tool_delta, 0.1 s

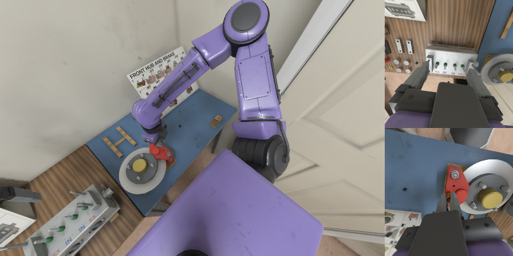R -145 516 266, 0 100 -1, -35 -1 -94, 11. L -485 414 1, 0 100 0, 70 0 72, 94. Base. Head -46 56. Camera 659, 0 83 56, 100 0 0

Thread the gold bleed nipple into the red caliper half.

R500500502500500500496 L500500500 B500500500 E501500
